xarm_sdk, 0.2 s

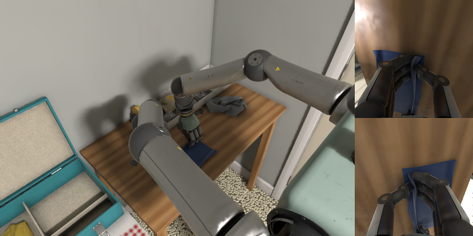R 607 -151 22, -22 0 -98, -98 -1 22, 0, tips 0 -7 142, 23 6 145, 0 10 146, -23 7 145. L 598 63 20, -22 0 -98, 97 2 -22, 0, tips 0 7 143, 23 -6 145, 0 -10 147, -23 -7 145. Base. Camera 96 406 886, 53 -49 -69, -70 -72 -3
right.set_servo_cartesian([607.4, -151.1, 21.6, 167.5, -0.1, -89.3])
right.set_gripper_position(0)
right.move_thumb(0.0, -7.5, 142.3)
right.move_index(23.0, 6.0, 145.1)
right.move_middle(0.0, 9.5, 146.1)
right.move_ring(-23.0, 6.6, 145.2)
left.set_servo_cartesian([598.3, 62.9, 20.1, -167.2, -0.5, 91.3])
left.set_gripper_position(0)
left.move_thumb(0.0, 6.6, 142.8)
left.move_index(23.0, -6.5, 145.3)
left.move_middle(0.0, -10.1, 146.5)
left.move_ring(-23.0, -7.1, 145.2)
base.move(0.0, 0.0, 0.0)

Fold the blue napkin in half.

right.set_servo_cartesian([607.6, -150.7, 21.4, 167.5, -0.1, -89.3])
right.set_gripper_position(131)
right.move_thumb(0.0, -21.5, 145.3)
right.move_index(23.0, 19.0, 147.1)
right.move_middle(0.0, 19.5, 147.1)
right.move_ring(-23.0, 19.6, 147.2)
left.set_servo_cartesian([598.5, 62.9, 20.0, -167.2, -0.5, 91.3])
left.set_gripper_position(127)
left.move_thumb(0.0, 21.6, 144.7)
left.move_index(23.0, -18.5, 146.3)
left.move_middle(0.0, -19.2, 146.5)
left.move_ring(-23.0, -18.1, 146.2)
base.move(-0.1, 0.0, 0.0)
